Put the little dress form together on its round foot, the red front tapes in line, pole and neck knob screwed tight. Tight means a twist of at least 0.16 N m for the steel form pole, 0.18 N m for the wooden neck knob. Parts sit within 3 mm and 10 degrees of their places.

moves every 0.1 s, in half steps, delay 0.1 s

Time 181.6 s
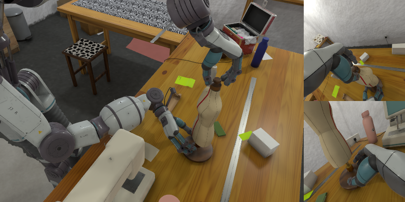C545 R548695389581551472477485404064t522516653i530600654m506600654e418668367 L553610385501600498407501464036t522470653i534414655m509414654e496504476

L506508502501392502500e522560413
L501504496503392503500e507544400
L499506496503392503500
Rt488492498 L501504496503390505500e504554416
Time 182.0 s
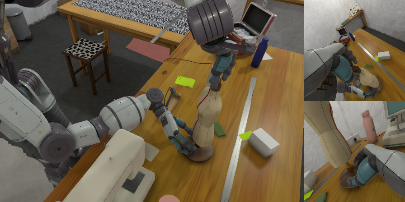C545 R548695390581551472477485404064t522516653i530600654m506601654e418668367 L553610385502600499451500413036t522470653i534414655m509414654e499513463

Rm499497500 L502508501503400505500
L504506501501422504500
Rt488493499 L504504501501450502500
L502504499501476502500
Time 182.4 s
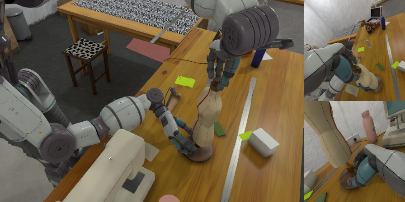C545 R548695390581551472477484404065t522515653i530600654m506600654e418668367 L553610386502600500517500401036t522470653i534414655m509414654e500524450

Rt489494499
hold
L504506501499500502500
Rm499497500 Lt500497500i500503500m500503500
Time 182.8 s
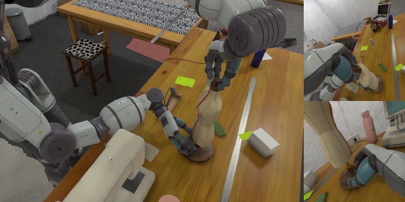C545 R548695390581551472477484404065t522515653i530600654m506600654e418668367 L553610385501600501520500402036t522470653i534414655m509414654e500525449

Rm499497501 L506506502499502502500t500494500i500507500m500506500
Rt489494500 Lt500491500i500509500m500509500
L506506500500504500500t500491500i500505500m500505500
L506506500500506500500t500497500i500505500m500505500
